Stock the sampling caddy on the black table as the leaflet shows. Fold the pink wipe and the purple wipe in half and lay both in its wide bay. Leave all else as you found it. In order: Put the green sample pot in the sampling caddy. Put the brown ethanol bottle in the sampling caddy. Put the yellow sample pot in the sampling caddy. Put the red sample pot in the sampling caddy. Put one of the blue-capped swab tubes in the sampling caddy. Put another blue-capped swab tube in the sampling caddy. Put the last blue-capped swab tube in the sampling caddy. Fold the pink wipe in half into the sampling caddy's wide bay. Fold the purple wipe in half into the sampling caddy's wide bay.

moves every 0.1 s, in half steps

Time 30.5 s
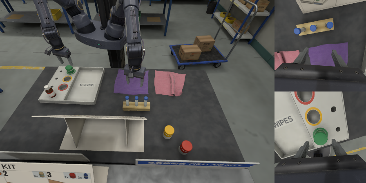C551 R374659447500600500404500529069e353545499 L499649388500600500404500529071e492552456

hold
hold
B501502500
B505509500
B511519500
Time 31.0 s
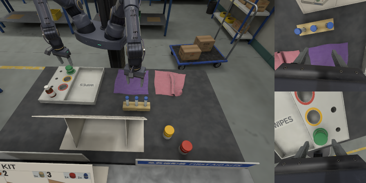C551 R375659446500600500404500529069e354545498 L500648387500600500404500529071e493552455

B518529500
B523538500
B527545500
B530550499
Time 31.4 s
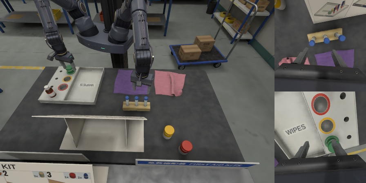C551 R385659431500600500404500529069e364546483 L510649372500600500404500529071e504552441

B533554499
B534556500
B535558500
B533556500
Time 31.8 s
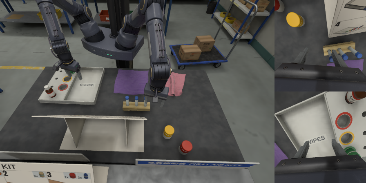C551 R402659409500600501404500529069e380546461 L527649349500600500404500529071e520552418

B532554500
B528548500
B524540500
B520533499
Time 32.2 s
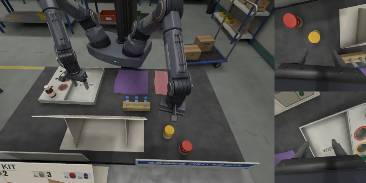C551 R416659389500600501404500529069e395545442 L541649330500600500404500529071e535551399

B514524500
B508514500
hold
hold
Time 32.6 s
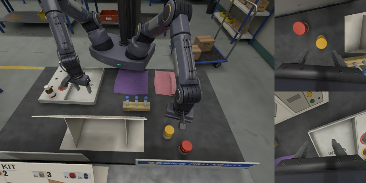C551 R421659383500600501404500529069e400545436 L546649324500600500404500529071e539551393

hold
hold
hold
hold
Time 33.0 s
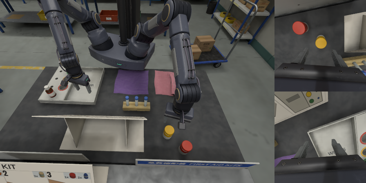C551 R421659383500600500404500530069e400545436 L546649324500600500404500529071e539552393

hold
L498508504
L497520502
L497542502
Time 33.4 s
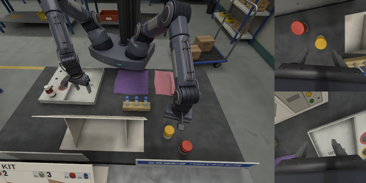C551 R421659383500600500404500530069e400545436 L545652324500600500404500529071e539553392

L497560502
L495570504
L497572502
L498564504
